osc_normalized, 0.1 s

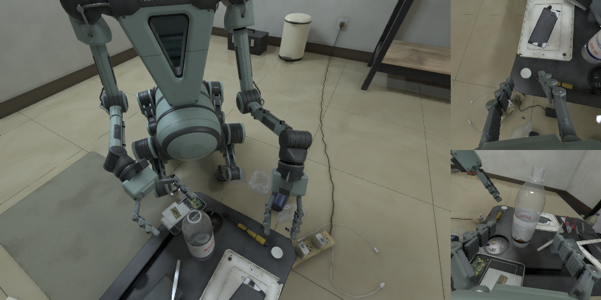R 552 -79 377, 74 60 -30, 63 -77 0, 116. L 644 183 343, 52 -24 -82, -42 -91 0, 56. Camera 836 -11 892, -68 16 -72, 25 97 -2

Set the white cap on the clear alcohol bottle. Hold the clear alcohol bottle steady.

[0.000, 0.002, -0.007, 0.000, 0.000, 0.000, -1.00, 0.000, 0.000, 0.000, 0.000, 0.000, 0.000, 0.03]
